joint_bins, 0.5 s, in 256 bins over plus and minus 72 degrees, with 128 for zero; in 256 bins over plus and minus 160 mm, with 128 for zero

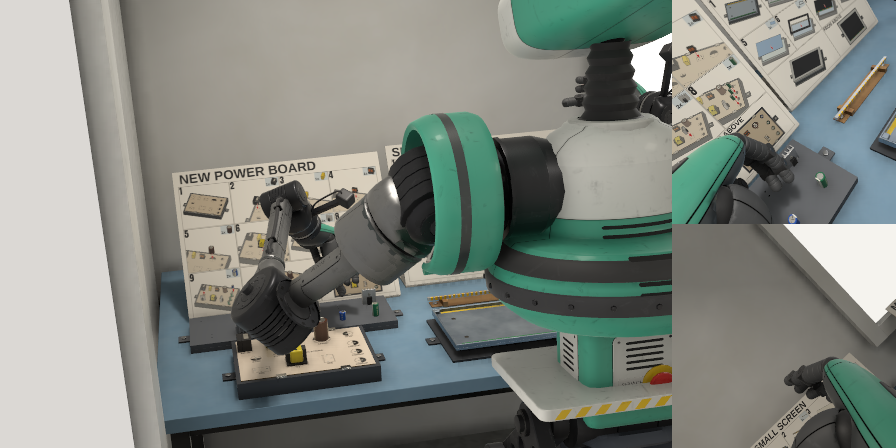R joints 19 16 5 133 33 -55 80, 528 -167 1207, 56 82 -5, 82 -56 11, 96, tips 15 -12 123, 21 106 124, 4 106 125, -13 107 122, -28 104 102. L joints 34 43 -18 89 70 -72 -10, 545 260 892, -14 -23 -96, -89 45 2, 41, tips 15 -18 124, 24 -75 126, 6 -75 125, -10 -40 66, -21 -39 59. Torso joints 275. Base. Camera -989 482 1505, 94 -13 -31, -16 -99 -6

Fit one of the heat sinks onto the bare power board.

128 128 128 128 128 128 128 255 128 128 128 128 128 128 128 128 128 128 128 128 128 128 128 137 109 116 118 84 139 179 109 128 128 128 128 128 128 128 128 128 128 128 128 128 128 128 128 128 128 128
